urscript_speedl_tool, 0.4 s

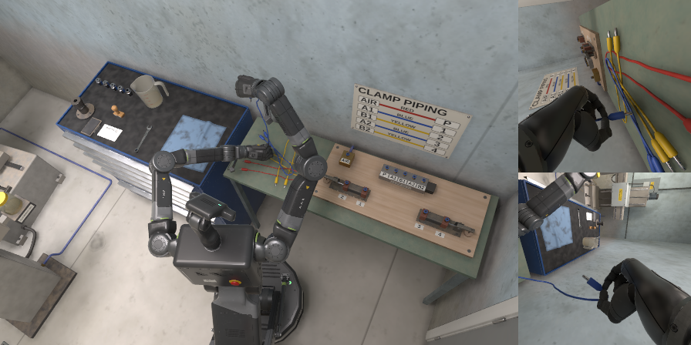R -215 1084 941, 5 64 76, -100 0 7, 0, tips 18 38 107, 19 52 109, 7 45 62, -10 43 56, -22 42 51. L -207 1536 943, 48 50 72, -83 -2 56, 0, tips 18 -38 107, 19 -51 109, 7 -45 62, -10 -43 56, -22 -42 51. Base. Camera 1594, -15 87 46, 99 16 0

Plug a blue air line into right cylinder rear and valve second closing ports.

speedl(in_tool([0.047, 0.001, 0.001, -0.02, -0.07, -0.05]), a=5) # right
rq_move(255) # right
set_thumb([0.000, 0.000, 0.000]) # right
set_index([0.000, 0.000, 0.000]) # right
set_middle([0.000, 0.000, 0.000]) # right
set_ring([0.000, 0.000, 0.000]) # right
set_little([0.000, 0.000, 0.000]) # right
speedl(in_tool([-0.063, 0.009, -0.050, -0.02, -0.01, -0.03]), a=5) # left
rq_move(254) # left
set_thumb([0.000, 0.000, 0.000]) # left
set_index([0.000, 0.000, 0.000]) # left
set_middle([0.000, 0.000, 0.000]) # left
set_ring([0.000, 0.000, 0.000]) # left
set_little([0.000, 0.000, 0.000]) # left
set_base([0.000, 0.000, 0.000])
